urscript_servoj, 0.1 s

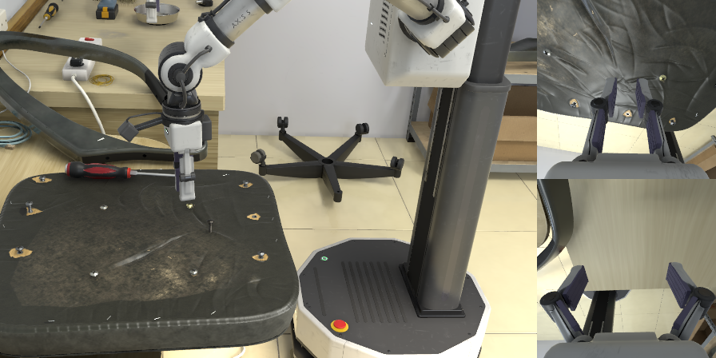R joints 127 0 67 0 -60 0, 680 -248 239, 0 0 -100, 0 -100 0, 96. L joints 132 34 83 -33 -49 11, 566 505 159, -3 3 -100, 25 -97 -3, 25. Torso joints 599. Camera 516 1561 767, -8 -87 -49, -100 6 5
servoj([2.2116, 0.0004, 1.1648, -0.0013, -1.0449, 0.0013]) # right
rq_move(0) # right
servoj([2.2953, 0.6000, 1.4517, -0.5721, -0.8478, 0.1903]) # left
rq_move(189) # left
set_torso([0.599])

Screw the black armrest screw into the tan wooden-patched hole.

servoj([2.2116, 0.0001, 1.1652, -0.0020, -1.0440, 0.0019]) # right
servoj([2.3380, 0.6678, 1.5346, -0.6738, -0.8110, 0.6287]) # left
